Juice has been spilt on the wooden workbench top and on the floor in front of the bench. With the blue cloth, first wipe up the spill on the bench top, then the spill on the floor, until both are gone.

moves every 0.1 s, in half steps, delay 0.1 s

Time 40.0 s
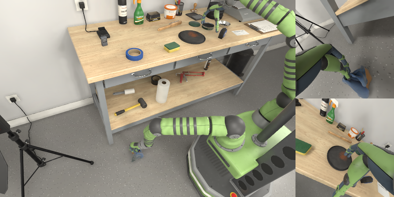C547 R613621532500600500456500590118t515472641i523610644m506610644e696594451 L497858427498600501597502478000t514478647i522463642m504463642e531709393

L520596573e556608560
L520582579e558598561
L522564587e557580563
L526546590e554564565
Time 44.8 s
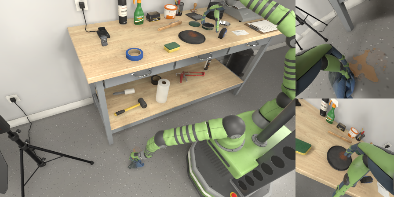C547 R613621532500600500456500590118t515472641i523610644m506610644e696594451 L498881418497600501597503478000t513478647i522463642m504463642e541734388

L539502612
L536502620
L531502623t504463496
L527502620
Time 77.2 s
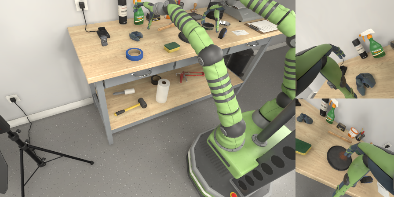C547 R613621532500600500456500590118t515472641i523610644m506610644e696594451 L503619539461585536563553443118t515528640i523390644m506390644e581605419

hold
hold
hold
hold
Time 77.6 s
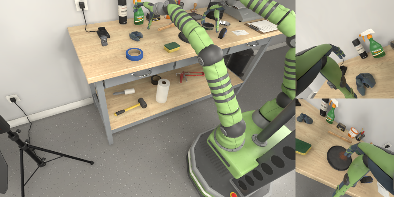C547 R613621532500600500456500590118t515472641i523610644m506610644e696594451 L503619539461585536563553443118t515528640i523390644m506390644e581605419

hold
hold
hold
hold
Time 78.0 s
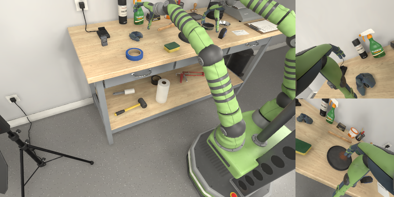C547 R613621532500600500456500590118t515472641i523610644m506610644e696594451 L503619539461585536563553443118t515528640i523390644m506390644e581605419

hold
hold
hold
hold
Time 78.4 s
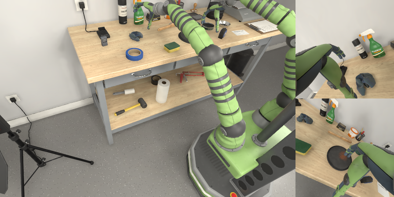C547 R613621532500600500456500590118t515472641i523610644m506610644e696594451 L503619539461585536563553443118t515528640i523390644m506390644e581605419

hold
hold
hold
hold
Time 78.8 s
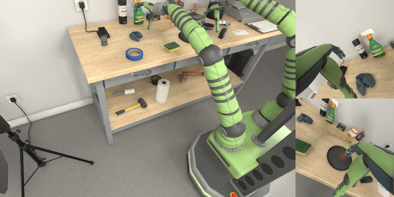C547 R613621532500600500456500590118t515472641i523610644m506610644e696594451 L503619539461585536563553443118t515528640i523390644m506390644e581605419

hold
hold
hold
hold
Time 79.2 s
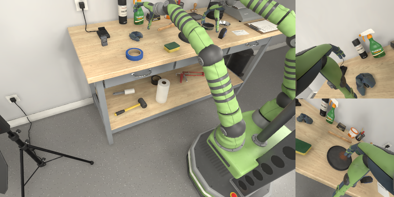C547 R613621532500600500456500590118t515472641i523610644m506610644e696594451 L503619539461585536563553443118t515528640i523390644m506390644e581605419

done
